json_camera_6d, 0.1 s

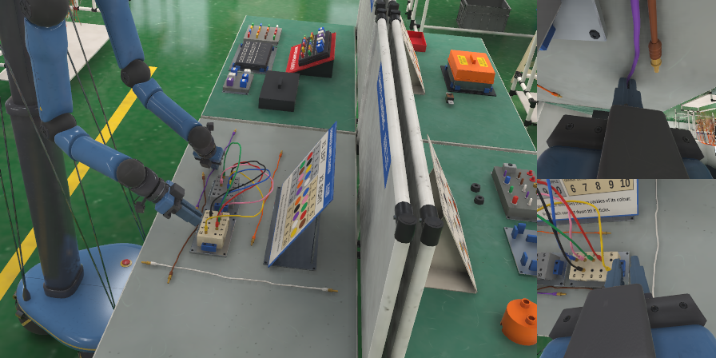R -202 108 1674, 71 55 43, 5 57 -82, 16. L -190 -51 2139, 14 37 92, -95 -22 23, 2. Base. Camera 1189, 6 -83 -56
{"right": {"position": [-0.202, 0.108, 1.674], "rotation": [0.699, -0.609, -0.374, 0.055, 0.567, -0.822], "gripper": 0.016}, "left": {"position": [-0.190, -0.051, 2.139], "rotation": [-0.288, 0.904, -0.317, -0.948, -0.222, 0.229], "gripper": 0.002}, "base": [0.000, 0.000, 0.000]}

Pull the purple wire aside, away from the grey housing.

{"right": {"position": [-0.201, 0.109, 1.674], "rotation": [0.700, -0.609, -0.373, 0.055, 0.567, -0.822], "gripper": 0.016}, "left": {"position": [-0.190, -0.064, 2.130], "rotation": [-0.287, 0.903, -0.319, -0.948, -0.220, 0.230], "gripper": 0.000}, "base": [0.000, 0.000, 0.000]}
